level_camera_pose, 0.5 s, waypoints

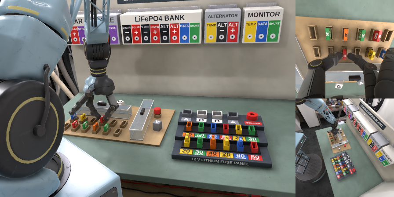R -217 477 924, -6 100 1, -95 -6 29, 15, tips 0 -21 176, 30 122 159, 0 18 178, -30 125 157. Camera 527, -3 41 91, 100 6 0
R446619481494600501405494529015t500500500i500500500m500500500r500500500

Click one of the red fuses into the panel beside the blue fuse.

R446619481494600502405494529007t500505500i500502498m500495500
